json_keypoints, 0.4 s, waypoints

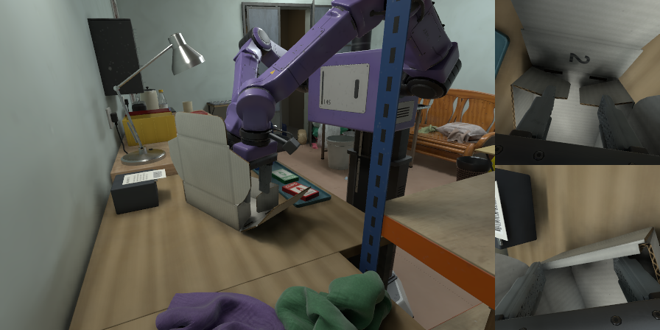R 620 -39 55, 56 -15 -82, -83 -4 -56, 85. L 568 150 73, 3 -8 -100, 97 23 1, 54. Base. Camera 850 636 340, -45 -83 -33, -86 50 -6
{"right": {"points": [553.0, -20.9, 153.4, 663.3, -36.4, 84.5, 576.1, -40.7, 26.0]}, "left": {"points": [564.2, 159.0, 193.0, 604.2, 158.5, 73.9, 531.8, 141.3, 73.0]}, "base": [0.0, 0.0, 0.000]}

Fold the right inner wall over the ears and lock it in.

{"right": {"points": [564.2, -20.9, 166.5, 674.3, -51.8, 100.4, 584.6, -40.9, 37.6]}, "left": {"points": [568.3, 157.7, 180.9, 606.3, 158.4, 60.9, 532.3, 141.0, 61.5]}, "base": [0.0, 0.0, -0.001]}
